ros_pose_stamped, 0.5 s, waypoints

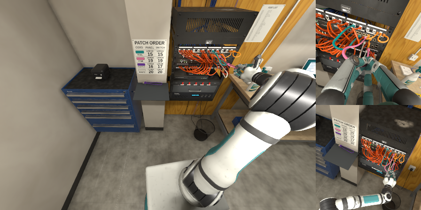R 593 -451 1285, 99 -6 -16, -14 -76 -63, 1, tips 0 -11 147, 6 -4 150, 3 5 150, -6 6 151, -11 -2 146. Base. Camera 21 173 1622, 68 -10 -73, -15 -99 0
pose: {position: {x: 0.5927, y: -0.4508, z: 1.2846}, orientation: {x: -0.708, y: 0.278, z: -0.617, w: 0.203}}
gripper: {position: 0.0006}
thumb: {thumb_x: 0.0000, thumb_y: -0.0107, thumb_z: 0.1466}
index: {index_x: 0.0063, index_y: -0.0040, index_z: 0.1503}
middle: {middle_x: 0.0032, middle_y: 0.0048, middle_z: 0.1498}
ring: {ring_x: -0.0058, ring_y: 0.0059, ring_z: 0.1506}
little: {little_x: -0.0106, little_y: -0.0019, little_z: 0.1464}
base: {forward: 0.0000, left: 0.0000, turn_left: 0.000}

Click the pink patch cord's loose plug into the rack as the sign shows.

pose: {position: {x: 0.6160, y: -0.4374, z: 1.3241}, orientation: {x: -0.608, y: 0.370, z: -0.611, w: 0.346}}
gripper: {position: 0.0560}
thumb: {thumb_x: 0.0000, thumb_y: 0.0222, thumb_z: 0.1207}
index: {index_x: -0.0407, index_y: 0.0129, index_z: 0.1013}
middle: {middle_x: -0.0255, middle_y: -0.0351, middle_z: 0.1012}
ring: {ring_x: 0.0251, ring_y: -0.0348, ring_z: 0.1006}
little: {little_x: 0.0304, little_y: 0.0090, little_z: 0.1052}
base: {forward: -0.0001, left: 0.0000, turn_left: 0.000}
